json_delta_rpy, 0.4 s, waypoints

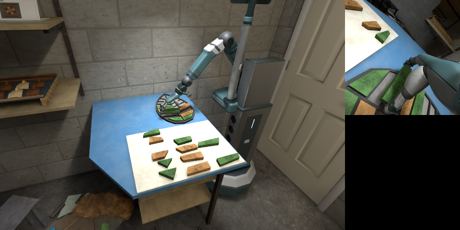R 52 575 62, 0 2 -100, 1 100 2, 96, tips 15 -21 118, 21 110 121, 4 113 122. Base. Camera -951 914 711, 79 -28 -54, -32 -95 2

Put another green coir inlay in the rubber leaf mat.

{"arm": {"position": {"x": -0.7, "y": -0.1, "z": 0.3}, "rotation": {"roll": 0.0, "pitch": -0.1, "yaw": 0.0}, "thumb": {"thumb_x": -2.5, "thumb_y": 4.2, "thumb_z": 1.0}, "index": {"index_x": 0.0, "index_y": -8.0, "index_z": 3.0}, "middle": {"middle_x": 1.0, "middle_y": -9.0, "middle_z": 2.0}}, "base": {"forward": 23.3, "left": 0.0, "turn_left": 0.0}}
